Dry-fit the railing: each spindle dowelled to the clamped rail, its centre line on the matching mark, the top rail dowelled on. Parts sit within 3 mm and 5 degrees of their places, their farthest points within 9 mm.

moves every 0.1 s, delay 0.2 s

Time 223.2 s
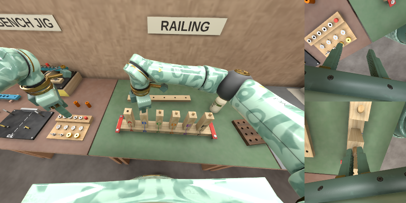C551 R488604320500600500526500404009e559557309 L408594313500600500565500424053e366557257 E499552

hold
hold
hold
hold
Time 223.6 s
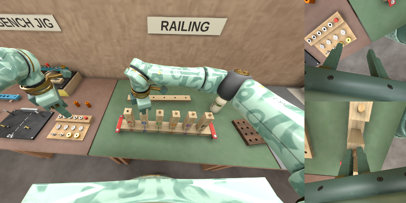C551 R488606320499600501526501404010e559556310 L408594313500600500565500424053e366557257 E499552

R502504499
R502500499500500499511
hold
R500499500
hold
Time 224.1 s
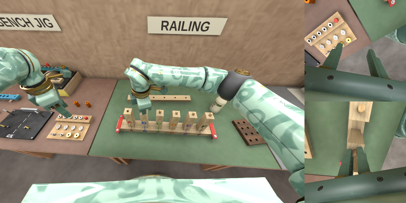C551 R488606319500600500526500404021e560556309 L408594313500600500565500424053e366557257 E499552

R500497499
R501491499
R502482500
R508473499
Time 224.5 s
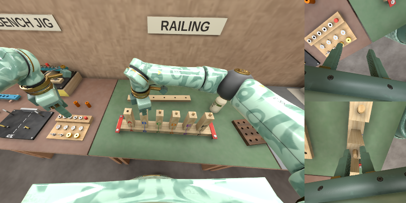C551 R488605319500600500527500404020e559554310 L408594313500600500565500424053e366557257 E499552

R518468497
R534475496
R548486494499500500500
R555493494
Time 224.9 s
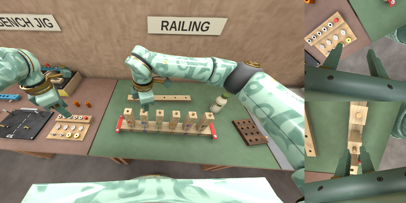C551 R494594319500600501527501404020e567547310 L408594313500600500565500424053e366557257 E499552

R556497493
R555499493
R555500493
R556500493
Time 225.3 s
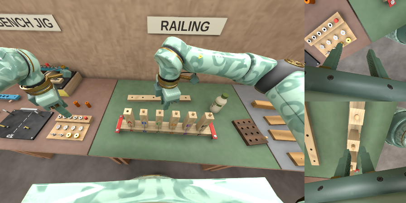C551 R517591316500600500527501404020e590546304 L408594313500600500565500424053e366557257 E499552

R555500493
R555500493
R555500493
R556499493
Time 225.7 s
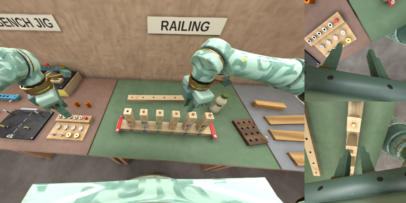C551 R541591313500600500527501404020e612545289 L408594313500600500565500424053e365557257 E499552

R555499493
R555500493
R555500493
R555501493
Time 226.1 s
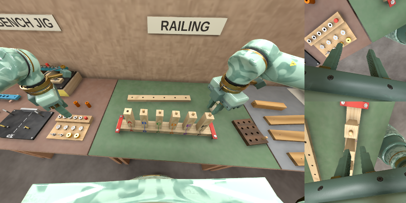C551 R565591310500600500527500404020e627542269 L408594313500600500565500424053e365557257 E499552

R554503493
R554508494
R553512494
R552516494
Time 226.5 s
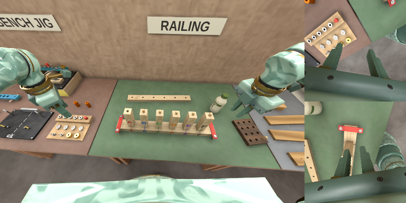C551 R588592307500600500527500404020e635539248 L408594313500600500565500424053e366557257 E499552

R551520493
R548525494
R546528494500501500500
R545531495
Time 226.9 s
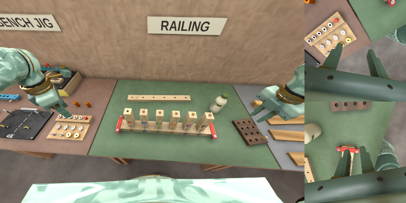C551 R611600304500600500527500404020e636537236 L408594313500600500565500424053e366557257 E499552

R543533495
R542533495
R541533495
R538533495
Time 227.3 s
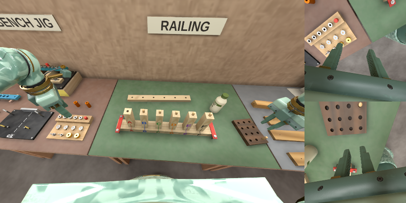C551 R631614301499600500526500403020e636537233 L408594313500600500565500424053e366557257 E499552

R534532496
R524527498
R513519499
R504510500
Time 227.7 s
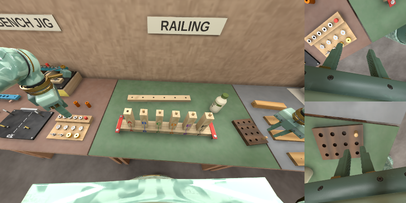C551 R647628299499600500526500403020e636540237 L408594313500600500565500424053e365557257 E499552

R501503500
hold
hold
hold
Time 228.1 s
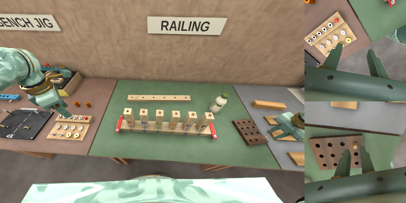C551 R649631299500600500526500403020e636540238 L408594313500600500565500424053e366557257 E499552

hold
R498499500
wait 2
R500500500
hold
R500501500
R500507499
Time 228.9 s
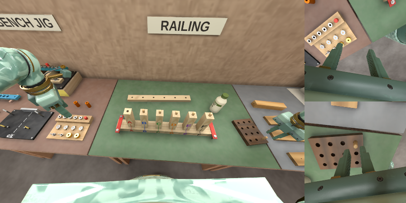C551 R648631299500600500526500403020e636540238 L408594313500600500565500424053e366557257 E499552

R500513499
R500516500
R500516499
R500514499
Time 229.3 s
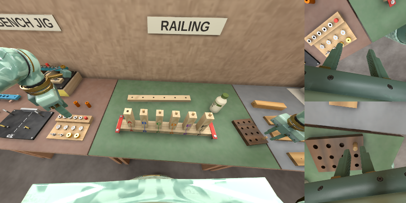C551 R649636299500600500526500403020e636542240 L408594313500600500565500424053e366557257 E499552

R500510500
R500505500
hold
R500500499500499500500
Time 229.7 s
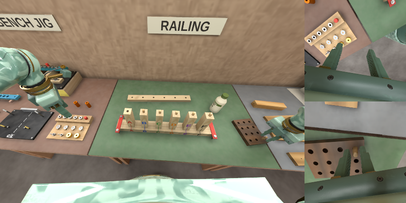C551 R649641299500600500526500403020e635544242 L408594313500600500565500424053e366557257 E499552

R500500499500499500479
hold
hold
hold
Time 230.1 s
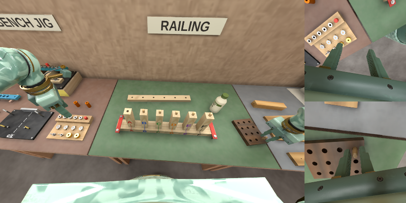C551 R649641299500600500527500404010e635544242 L408594313500600500565500424053e366557257 E499552

hold
hold
R500494500
R500488500
R499479500
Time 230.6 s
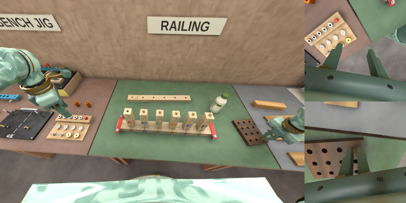C551 R649640299500600500527500404009e635543242 L408594313500600500565500424053e365557257 E499552

R496470501
R484463502
R472460503e501492484
R463460504e501495487
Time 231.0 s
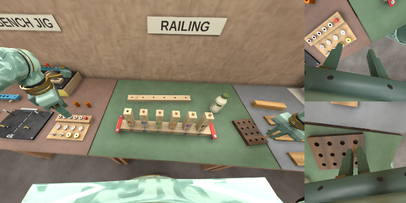C551 R645628299500600500527500404009e636539236 L408594313500600500565500424053e365557257 E499552

R459463505e501497492
R457464505e501498499
R456466504
R455466505
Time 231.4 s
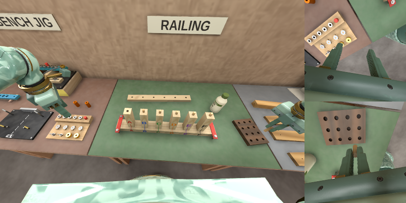C551 R629611301500600500527500404009e636537232 L408593313500600500565500424053e365557257 E499552

R455468505
R454469506
R453471506
R451475505
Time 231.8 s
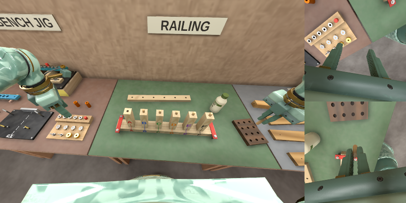C551 R609597304500600500526500404009e636537237 L408593313500600500565500424053e366557257 E499552

R448480505
R446484506
R445488507e488503546
R445494506
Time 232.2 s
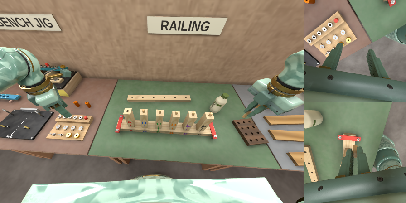C551 R587588306500600500526500404009e634540252 L408593313500600500565500424053e366557257 E499552

R445497506
R445500506
R445501505
R445501505
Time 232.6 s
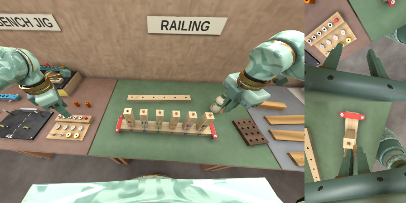C551 R563586309500600500526500404009e624541274 L408593313500600500565500424053e366557257 E499552

R445501506
R446501506
R445501506
R445501506
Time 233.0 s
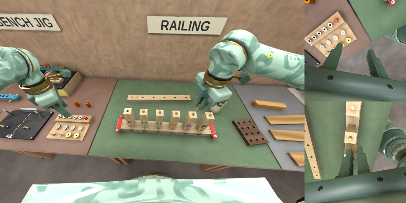C551 R539587312500600499526499404009e607544293 L408593313500600500565500424053e366557257 E499552

R445502506
R446502506501500500500
R446501506
R445501506
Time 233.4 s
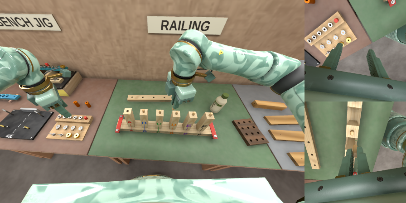C551 R515587315501600500526499404009e585545306 L408593313500600500565500424053e366557257 E499552

R445502507
R445502507
R445502507
R448504507
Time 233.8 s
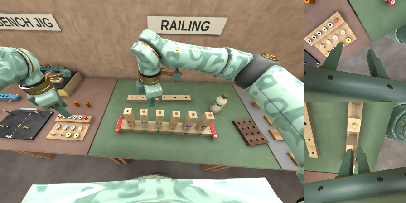C551 R491588317501600499526499404009e561544311 L408593313500600500565500424053e366557257 E499552

R454506506
R466508505
R480509503
R492506502
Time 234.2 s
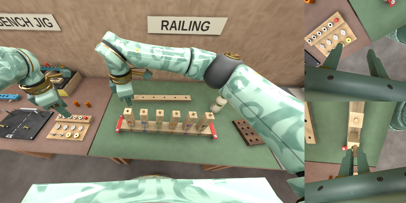C551 R471590320501600500526499404009e541544309 L408593313500600500565500424053e366557257 E499552

hold
R500500501
hold
hold
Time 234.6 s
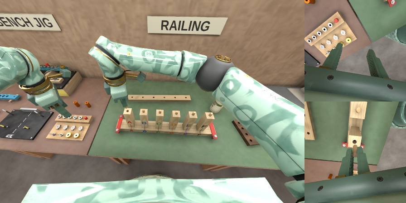C551 R469592320500600500526500404009e539545309 L408593313500600500565500424053e366557257 E499552

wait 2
R502500499
hold
R501499500
hold
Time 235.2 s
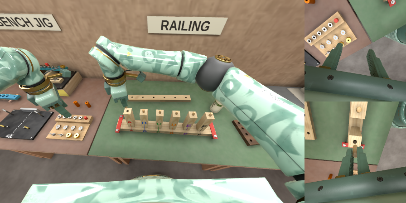C551 R469592320500600500526500404009e540545309 L408593313500600500565500424053e366557257 E499552

hold
hold
R500506499
R500512500
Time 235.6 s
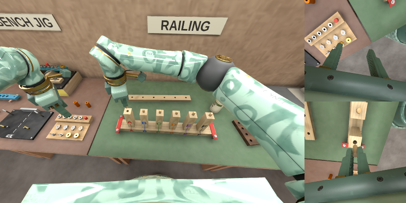C551 R469592320500600500526500404009e540545309 L408593313500600500565500424053e366557257 E499552

R500515500
R500515500
R500513499
R500511499
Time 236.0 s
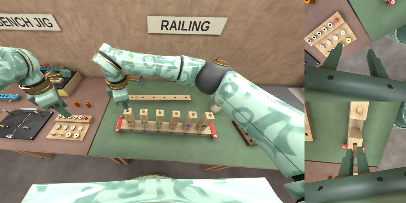C551 R469598321500600500526500404009e539549308 L408593313500600500565500424053e366557257 E499552

R501510500
R501511500
R501512499
R501513499
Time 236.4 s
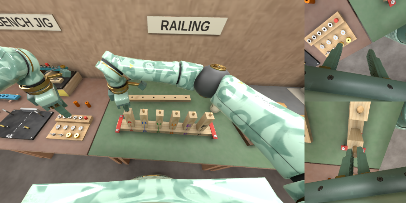C551 R469602321500600500527500404009e540551308 L408593313500600500565500424053e366557257 E499552

R501513499
R501513499
hold
hold
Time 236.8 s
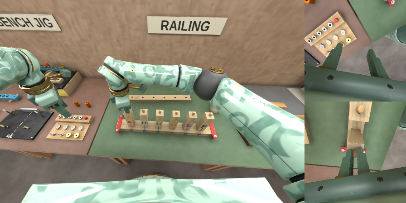C551 R469606321500600501526501404010e540553308 L408593313500600500565500424053e365557257 E499552

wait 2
R502504499
R502501499499500500511
R501500499
hold
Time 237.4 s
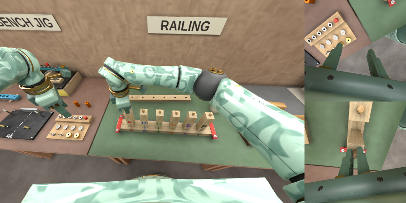C551 R469606321500600501526501404009e540553308 L408593313500600500565500424053e366557257 E499552

hold
R500498500
R501491500
R502483500
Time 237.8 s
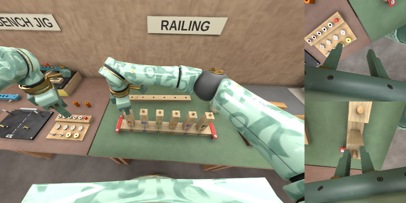C551 R469606320500600500526500404020e540553308 L408593313500600500565500424053e366557257 E499552

R507474500500499500500
R514468500500497500500
R530475500500493500500
R545487501500489500500e543494506
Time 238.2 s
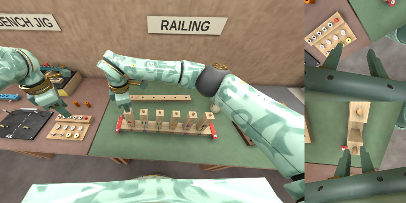C551 R471597321500600500528500404020e543547309 L408593313500600500565500424053e366557257 E499552

R552494501500487499500e549498503
R553498501500485499500
R551500501499484499500
R550501502499484499500
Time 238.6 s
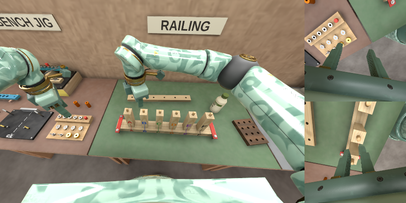C551 R490592321500600501544501410020e564545311 L408593313500600500565500424053e365557257 E499552

R550501501499483500500
R549501501500483500500
R548501501500484499500
R547501501499483499500
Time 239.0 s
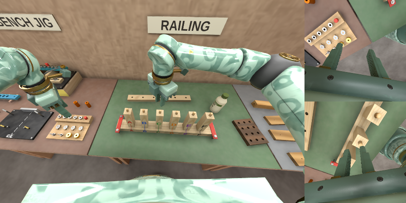C551 R512592321499600500564501424020e585543306 L408593313500600500565500424053e366557257 E499552

R546500501500483499500
R546500501500484500500
R547500501500484500500
R548500501500483499500
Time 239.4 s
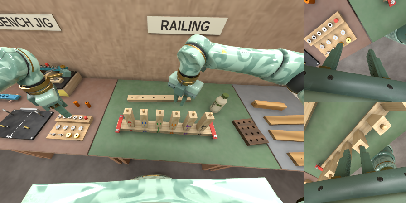C551 R532592322500600501582501442020e603540297 L408593313500600500565500424053e366557257 E499552

R549500501500484499500
R551501501499484500500
R551500501500484500500
R551500501500485499500
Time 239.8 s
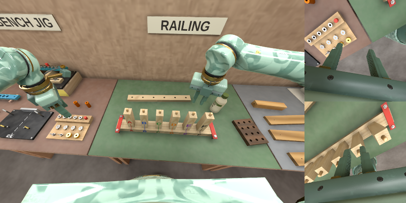C551 R554592322499600500593501464020e618538283 L408593313500600500565500424053e366557257 E499552

R548500501500487499500
R544500501500490499500
R533500501500493499500
R522500501500495500500
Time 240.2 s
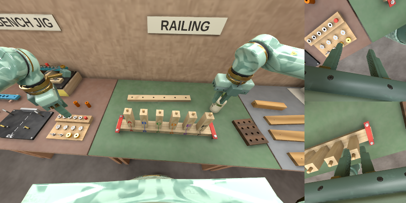C551 R575593322499600500599501484020e627537270 L408593313500600500565500424053e365557257 E499552

R510500500
R503500500
hold
hold
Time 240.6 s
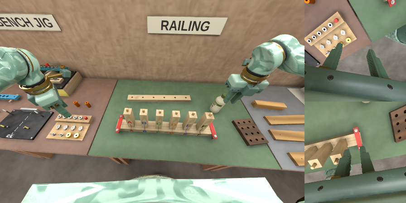C551 R583593323499600500600501491020e629537266 L408593313500600500565500424053e366557257 E499552

hold
hold
R499499499
hold
R499500500
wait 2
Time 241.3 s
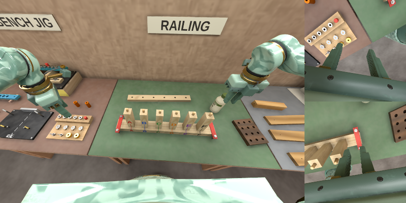C551 R583593323500600500600500490020e628537267 L408593313500600500565500424053e366557257 E499552

hold
B501499496
B502495484
B505488468
R502500500500500500500 B507483453
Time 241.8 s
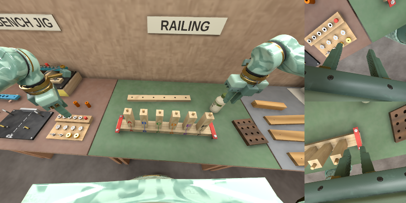C551 R583593323500600500600500490020e630537266 L408593313500600500565500424053e367557259 E499552

B508479443
B509476435
B510476433
R501500499 B509477435
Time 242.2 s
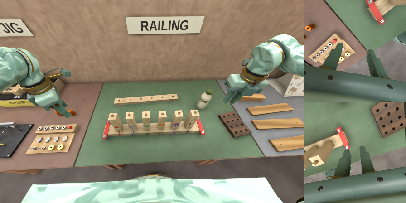C551 R583593323500600500600500490020e631537264 L408593313500600500565500424053e368557261 E499552

B508480443
B507484455
B505489469
B502494485
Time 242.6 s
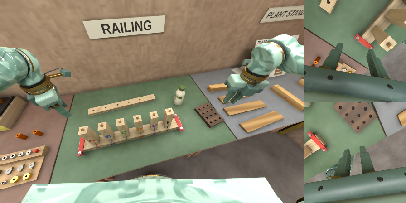C551 R583593323500600500600500490020e629537265 L408593313500600500565500424053e366557259 E499552

hold
hold
hold
hold
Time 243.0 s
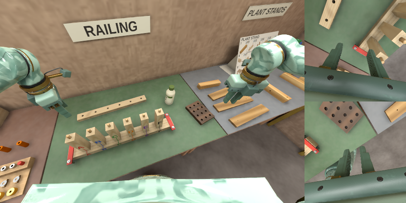C551 R583593323500600500600500490020e628537267 L408593313500600500565500424053e365557257 E499552

hold
hold
hold
E506500
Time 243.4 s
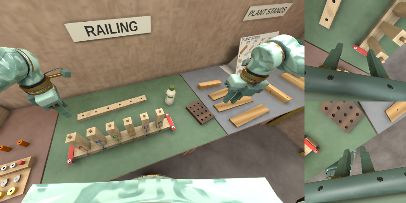C551 R583593323500600500600500490020e628537267 L408593313500600500565500424053e365557257 E499552

E527500
E558500
E585500
E597500
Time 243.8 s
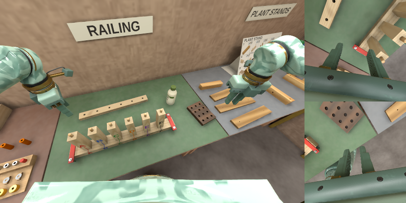C551 R588593317500600500599500484020e630537259 L413593318500600500560500420053e367557265 E502552

E587500
E558500
hold
hold
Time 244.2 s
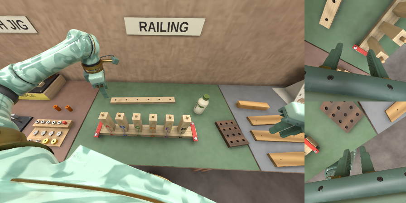C551 R614593277500600500586500449020e631537207 L452593343500600500526500403053e389557311 E524552

hold
hold
hold
hold
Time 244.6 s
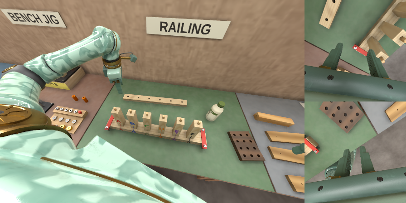C551 R617593269500600500582500443020e629537198 L459593346500600500519500402053e395557318 E528552

L505504503500501500500
L512509506500502500506
L521516511500504500500
L529521516500506500506
L534525519501507500500
